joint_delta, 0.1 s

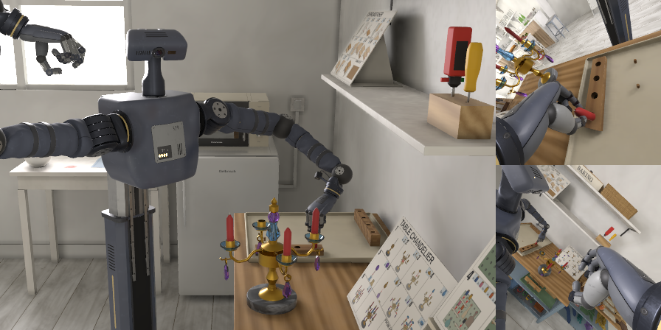R joints 122 83 -40 93 143 -113 -3, 219 -380 689, 17 30 -94, 47 81 34, 13, tips 18 27 107, 18 67 108, 6 43 74, -10 40 66, -22 39 60. L joints 32 77 -57 84 119 -74 -109, 375 438 92, 0 0 -100, 19 98 0, 5, tips 15 -32 124, 16 -61 125, 6 -44 72, -10 -40 64, -21 -40 58. Torso joints 748. Base. Camera 1444 -1075 829, -65 71 -26, 73 68 1

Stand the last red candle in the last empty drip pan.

R500500500500500500500499t500500500i500500500m500500500r500500500l500500500 L500500500500500500500495t502479493i503520492m500500497r500500498l500500499 B500500500
